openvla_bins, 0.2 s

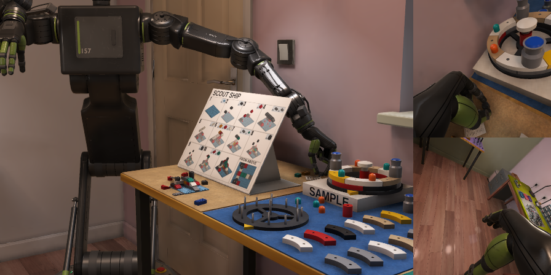R -531 -190 1467, 1 98 17, 3 17 -98, 96, tips 15 -12 123, 21 106 124, 4 106 125, -13 107 122, -28 104 102. L 350 102 1604, -10 99 -5, -99 -9 4, 5, tips 15 -32 124, 16 -59 125, 6 -45 63, -10 -42 57, -22 -41 51. Base. Camera 416, -1 -98 -17

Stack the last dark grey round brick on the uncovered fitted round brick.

128 128 128 128 128 128 255 128 128 128 128 128 128 128 128 128 128 128 128 128 128 128 131 113 119 131 104 142 0 128 128 128 128 128 128 128 129 129 128 128 128 129 128 129 128 128 128
